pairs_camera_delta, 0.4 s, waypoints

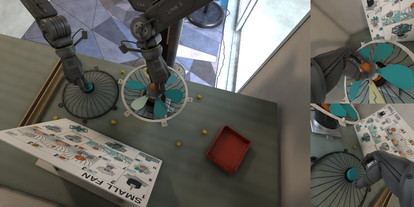R -274 -87 727, -4 42 90, 37 85 -38, 55, tips 12 5 104, 20 73 106, 5 73 105, -8 34 56, -18 33 50. L -2 -61 660, -4 43 90, -47 -81 36, 24, tips 10 -21 104, 20 -58 105, 5 -58 105, -8 -34 50, -18 -33 45. Base. Camera 732, 4 -42 -90

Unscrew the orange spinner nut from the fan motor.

R: position x=+1 y=+1 z=-1 rotation rx=+0.0 ry=-0.1 rz=+0.0 thumb thumb_x=+0 thumb_y=+0 thumb_z=+0 index index_x=+0 index_y=+0 index_z=+0 middle middle_x=+0 middle_y=+1 middle_z=+0 little little_x=+1 little_y=+0 little_z=+0 | L: position x=+1 y=+0 z=-1 rotation rx=-1.7 ry=+20.2 rz=+42.7 grip=+8 thumb thumb_x=+2 thumb_y=+5 thumb_z=+0 index index_x=+0 index_y=-5 index_z=+0 middle middle_x=+0 middle_y=-5 middle_z=+0 ring ring_x=+0 ring_y=+0 ring_z=+1 little little_x=+0 little_y=+0 little_z=+1 | base forward=+0 left=+0 turn_left=+0.0
